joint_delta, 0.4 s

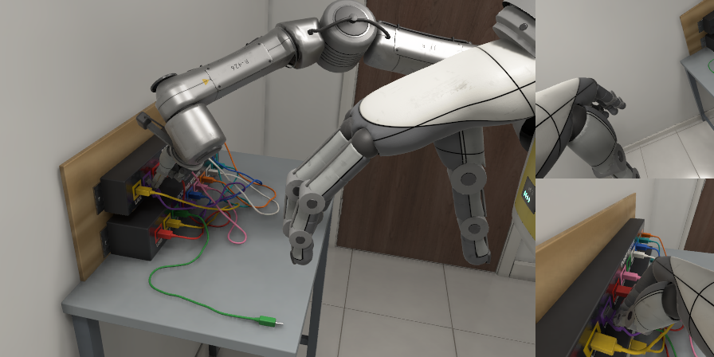R joints 106 21 -116 50 -97 85 -21, 810 -125 138, 56 -9 -82, -15 -99 0, 0, tips 17 45 135, 18 56 136, 7 47 74, -11 44 66. L joints 100 109 -66 109 -77 82 -154, 465 403 395, 0 0 -100, -100 0 0, 104, tips 9 10 133, 25 -112 135, 6 -113 135, -11 -113 131. Torso joints 675. Base. Camera 535 696 585, 6 -89 -46, -100 -8 4

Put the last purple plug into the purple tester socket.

R503502499504498500504500t502521492i503480492m500500497r500501498 L501503501502501500499500 B500500500
